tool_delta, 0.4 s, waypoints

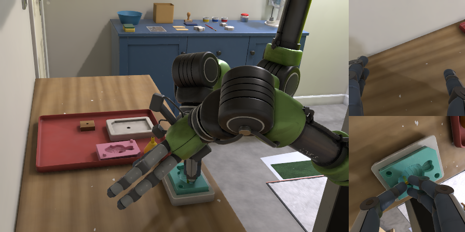R 71 481 709, 7 97 21, 7 -22 97, 0, tips 0 -8 145, 12 10 147, -12 7 146. L -46 366 518, -74 67 -9, 11 25 96, 126, tips 0 75 145, 12 -74 147, -12 -74 147. Base. Camera 532, 3 43 90, 100 -6 0

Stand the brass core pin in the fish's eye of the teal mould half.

R500500500500500500514t500492500i500505500m500507501 L500500500 B500500500
